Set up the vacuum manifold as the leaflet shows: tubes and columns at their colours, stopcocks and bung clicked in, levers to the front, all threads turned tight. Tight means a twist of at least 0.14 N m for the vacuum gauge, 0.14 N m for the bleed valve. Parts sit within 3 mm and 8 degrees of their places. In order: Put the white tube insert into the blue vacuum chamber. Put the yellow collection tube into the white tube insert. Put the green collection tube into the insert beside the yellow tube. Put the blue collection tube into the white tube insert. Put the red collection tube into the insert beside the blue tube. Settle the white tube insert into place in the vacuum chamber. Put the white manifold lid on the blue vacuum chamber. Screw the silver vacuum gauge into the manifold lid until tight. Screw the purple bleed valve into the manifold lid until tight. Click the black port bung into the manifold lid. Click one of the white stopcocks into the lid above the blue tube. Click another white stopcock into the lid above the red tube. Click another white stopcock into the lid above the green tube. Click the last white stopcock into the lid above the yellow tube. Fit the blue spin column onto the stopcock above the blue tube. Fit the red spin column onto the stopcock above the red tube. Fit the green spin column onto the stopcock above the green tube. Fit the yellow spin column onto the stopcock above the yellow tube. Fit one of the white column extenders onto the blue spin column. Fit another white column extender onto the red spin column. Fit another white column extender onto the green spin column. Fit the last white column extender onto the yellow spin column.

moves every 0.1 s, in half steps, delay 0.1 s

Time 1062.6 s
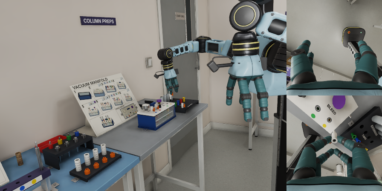C513 R533574564515599503483500599008t519489630i519513630m481504628r481494628e588511605 L563547387500600500503500600112t519566631i519434631m481434631r481566631e627526362

R446520438
R470526465
R489520488
hold
hold
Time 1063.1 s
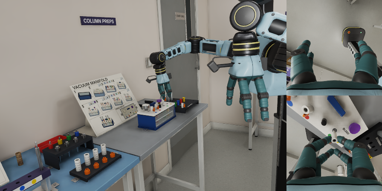C513 R525578555514599503483500599008t519489630i519513630m481504628r481494628e579512599 L563547387500600500503500600112t519566631i519434631m481434631r481566631e627526362

hold
hold
R501502501501500501500
R503506503504500501500
R503514503
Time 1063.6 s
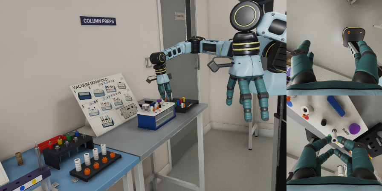C513 R525578555514599503483499599008t519489630i519513630m481504628r481494628e579512599 L563547387500600500503500600112t519566631i519434631m481434631r481566631e627526362

R501524501
R501528501
R501526501
R503516500
hold
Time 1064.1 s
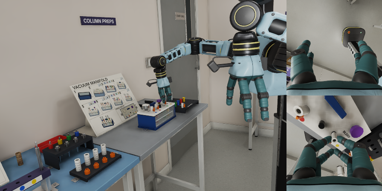C513 R525583555514599504483498599008t519489630i519513630m481504628r481494628e578513598 L563547387500600500503500600112t519566631i519434631m481434631r481566631e627526362

hold
R503500503
hold
Rt500515493i500476487m500482489r500518490
R501502501t500522488i500465477m500472480r500528481
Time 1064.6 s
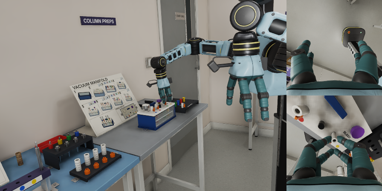C513 R525584555513599504483498599008t519489630i519512630m481504628r481494628e578514598 L563547387500600500503500600112t519566631i519434631m481434631r481566631e627526362

R501504501t500524486i500463474m500469477r500531478
R501508501t500524486
R501512501m500469476
R501518501i500463473
R501522501
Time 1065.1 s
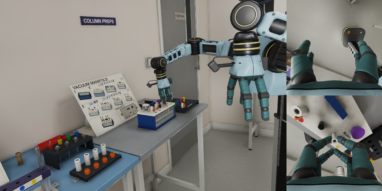C513 R525584555513599504483498599006t519490629i519512630m481504628r481494628e578514598 L564547386500600500503500600112t519566631i519434631m481434631r481566631e627526362

hold
hold
R502508504
R502502504
R502500504
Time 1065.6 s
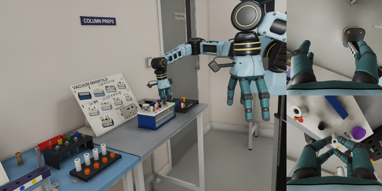C513 R525585555512599504483498599006t519490629i519512630m481504628r481494628e578514598 L564547386500600500503500600112t519566631i519434631m481434631r481566631e627526362

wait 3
Rt500518491i500471483m500476484r500524485
R501502501t500506498i500489496m500491496r500509496
Rt500499500i500501500m500501500r500499500
Rt500497500i500503500m500503500r500497500
Rt500495500i500505500m500505500r500495500
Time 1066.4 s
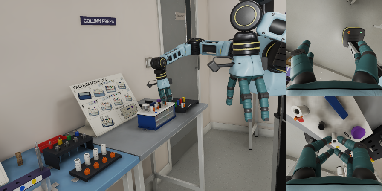C513 R525585555513599504483498599011t519487629i519515630m481506629r481492629e578514598 L563547387500600500503500600112t519566631i519434631m481434631r481566631e627526362

R503498503t500493501i500506500m500511501r500492501
R503476503t500493502m500511502r500491502e503486500
R506450505t500497501i500502501m500509502r500492502e509476502
R522432520
R543426542
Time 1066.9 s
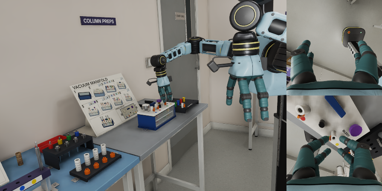C513 R526578556513599504483498598023t519480631i519520631m481518631r481482631e580511599 L563547387500600500503500600112t519566631i519434631m481434631r481566631e627526362

R573440571499500499500m500502500
R596462594r500499500
R609492609
R611520610499498499500
R597560595
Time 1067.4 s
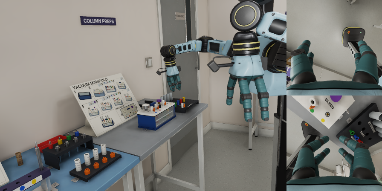C513 R545571575512599503483499598023t519480631i519520631m481520631r481480631e604516613 L563547387500600500503500600112t519566631i519434631m481434631r481566631e627526362

R579594577
R554618548500500497500
R531618528500500497500
R516596512
R507568504
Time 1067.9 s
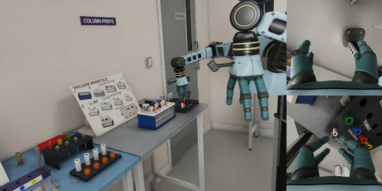C513 R556594586514599502482500598023t519480631i519520631m481520631r481480631e617524616 L563547387500600500503500600112t519566631i519434631m481434631r481566631e627526362

R504536501
hold
hold
hold
R500500500
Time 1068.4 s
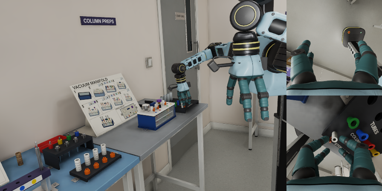C513 R557598586514599502482500598023t519480631i519520631m481520631r481480631e616525616 L563547387500600500503500600112t519566631i519434631m481434631r481566631e627526362

Rt500504500i500495500m500495500r500504500
hold
R501500501t500504500i500495500r500504500
R501500501t500504500i500494500m500495500r500504500
Rt500504500i500495500m500495500r500504500
Rt500504500i500496500m500495500r500504500
